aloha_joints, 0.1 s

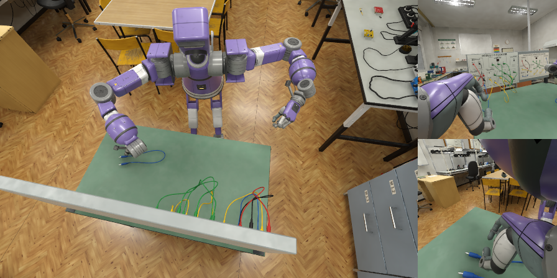R joints 124 55 -118 98 90 -112 -130, 407 -408 83, 13 -56 -82, -99 -7 -10, 9, tips 18 30 106, 18 65 108, 6 43 74, -10 40 66. L joints 123 115 -96 119 145 -43 -30, 375 343 233, 22 -63 -75, -88 20 -42, 10, tips 18 -29 106, 18 -64 108, 7 -43 74, -10 -40 66. Torso joints 432. Base. Camera 886 68 1018, -49 -3 -87, 1 100 -4
[2.149, 2.013, -1.680, 2.079, 2.524, -0.748, -0.532, 0.10, 0.018, -0.029, 0.106, 0.018, -0.064, 0.108, 0.007, -0.043, 0.074, -0.010, -0.040, 0.066, 2.171, 0.960, -2.068, 1.705, 1.562, -1.958, -2.266, 0.10, 0.018, 0.030, 0.106, 0.018, 0.065, 0.108, 0.006, 0.043, 0.074, -0.010, 0.040, 0.066, 0.432, 0.000, 0.000, 0.000]

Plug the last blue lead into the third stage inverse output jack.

[2.149, 2.012, -1.685, 2.078, 2.524, -0.745, -0.537, 0.10, 0.018, -0.029, 0.107, 0.017, -0.064, 0.108, 0.007, -0.043, 0.074, -0.010, -0.040, 0.066, 2.137, 0.971, -2.116, 1.639, 1.508, -1.883, -2.337, 0.09, 0.018, 0.030, 0.106, 0.018, 0.065, 0.108, 0.006, 0.043, 0.074, -0.010, 0.040, 0.066, 0.433, 0.000, 0.000, 0.000]
